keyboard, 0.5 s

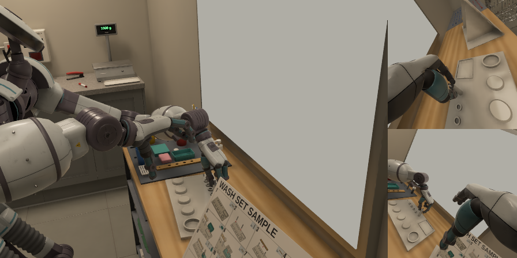R -88 413 887, 34 88 32, 65 -47 60, 119, tips 21 -14 152, 30 130 154, 6 130 155. L 42 678 1171, 2 100 -2, -66 3 75, 8, tips 19 -39 154, 27 -79 155, 9 -55 87. Base. Camera 762, -2 36 93, 100 5 0

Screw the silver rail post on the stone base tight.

L> x8 thumb -2 -21 -5 index 4 22 -5
